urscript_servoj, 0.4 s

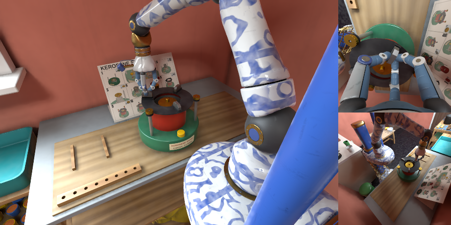R joints 4 31 25 89 -11 66 53, 529 123 1007, -6 3 -100, 86 -51 -7, 7, tips 0 -17 146, 7 5 143, -7 5 143. Torso joints 540. Base. Camera -107 336 1366, 73 -36 -58, -46 -89 -3
servoj([0.0771, 0.5389, 0.4380, 1.5530, -0.1886, 1.1475, 0.9285])
rq_move(243)
set_thumb([0.000, -0.017, 0.146])
set_index([0.007, 0.005, 0.143])
set_middle([-0.007, 0.005, 0.143])
set_torso([0.540])
set_base([0.000, 0.000, 0.0000])

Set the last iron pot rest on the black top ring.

servoj([0.0617, 0.5438, 0.4237, 1.5843, -0.2104, 1.1036, 0.9519])
rq_move(255)
set_thumb([0.000, 0.001, 0.136])
set_index([0.004, -0.008, 0.138])
set_middle([-0.005, -0.007, 0.139])
